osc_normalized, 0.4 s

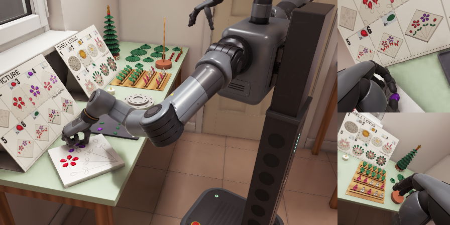R 418 -299 1096, 0 1 -100, 100 0 0, 96, tips 17 -13 122, 29 106 123, 6 107 125, -18 107 121. L 519 448 777, 5 -5 -100, -67 -75 1, 4, tips 17 -31 107, 25 -59 109, 6 -45 65, -13 -42 58. Camera -252 1021 1455, 46 -73 -50, -83 -55 3

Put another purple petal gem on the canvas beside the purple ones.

[0.000, 0.000, 0.000, 0.000, 0.000, 0.000, -1.00, 0.000, 0.000, 0.000, 0.000, 0.000, 0.000, 0.000, 0.000, 0.000, 0.000, 0.000, 0.000, 0.000, 0.000, 0.000, 0.000, 0.000, 0.000, 0.88, -0.009, 0.028, 0.011, 0.000, -0.031, 0.010, 0.000, 0.000, 0.000, 0.000, 0.000, 0.000]
